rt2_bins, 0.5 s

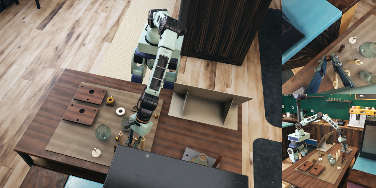R 757 28 977, 39 -20 -90, -46 -89 0, 18. Base. Camera 1266 191 2060, -61 -14 -78, -24 97 1

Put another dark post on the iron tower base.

0 127 213 157 129 128 178 255 128 128 128
